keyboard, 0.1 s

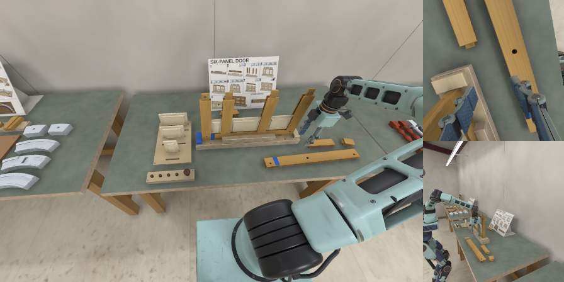R 445 604 488, -2 100 3, 3 3 -100, 58. Base. Camera 727, 0 79 61, 100 0 0

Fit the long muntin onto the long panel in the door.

> d23 f7 w5
